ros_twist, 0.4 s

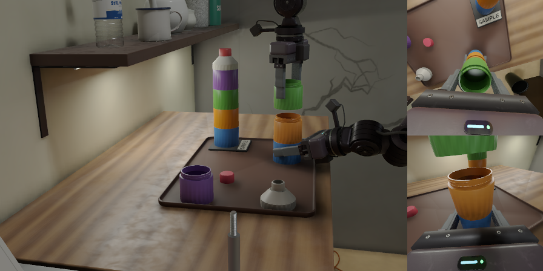R 497 60 36, 96 6 -28, 6 -100 0, 68. L 493 62 183, 0 -1 -100, 5 -100 1, 68. Base. Camera -54 1026 393, 62 -73 -28, -77 -64 -3

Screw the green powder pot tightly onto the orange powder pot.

right_twist: {linear: {x: 0.000, y: -0.001, z: 0.000}, angular: {x: 0.00, y: 0.00, z: 0.00}}
right_gripper: {position: 0.059}
left_twist: {linear: {x: 0.000, y: -0.002, z: -0.002}, angular: {x: 0.02, y: 0.00, z: 0.01}}
left_gripper: {position: 0.062}
cmd_vel: {linear: {x: 0.000, y: 0.000}, angular: {z: 0.000}}
